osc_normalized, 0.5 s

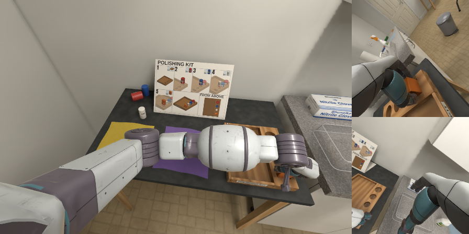R 552 -510 392, 0 0 -100, 100 0 0, 119, tips 21 -14 152, 30 130 154, 6 130 155. L 513 -346 71, 34 3 -94, -9 100 0, 49, tips 22 -24 153, 29 -93 154, 6 -93 154. Base. Head 14 47. Camera 136 19 684, 66 16 -73, 24 -97 0

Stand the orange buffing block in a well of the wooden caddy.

[0.000, 0.000, 0.000, 0.000, 0.000, 0.000, -1.00, 0.000, 0.000, 0.000, 0.000, 0.000, 0.000, 0.000, 0.000, 0.000, 0.000, 0.000, 0.000, 0.000, 0.000, 0.000, -0.03, 0.000, 0.051, 0.001, 0.000, -0.045, 0.000, 0.004, -0.050, 0.000, 0.000, 0.000, 0.000, 0.000, 0.000]
